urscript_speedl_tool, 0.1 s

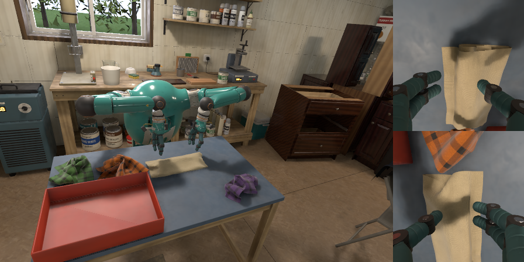R -124 599 915, 7 98 -17, -41 19 89, 44, tips 0 -32 146, 12 29 147, -12 29 147. L 55 607 1008, -16 98 -14, 41 -6 -91, 53, tips 0 37 146, 12 -33 146, -12 -34 146. Base. Camera 689, 5 46 89, 99 -11 0

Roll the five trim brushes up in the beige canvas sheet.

speedl(in_tool([-0.009, 0.021, 0.010, 0.11, -0.02, 0.01]), a=5) # right
rq_move(182) # right
set_thumb([0.000, 0.015, 0.000]) # right
set_index([0.000, 0.000, 0.000]) # right
set_middle([0.000, 0.000, 0.000]) # right
speedl(in_tool([-0.031, -0.012, 0.012, -0.15, 0.09, 0.07]), a=5) # left
rq_move(166) # left
set_thumb([0.000, -0.011, 0.000]) # left
set_index([0.000, 0.013, 0.000]) # left
set_middle([0.000, 0.013, 0.000]) # left
set_base([0.000, 0.000, 0.00])
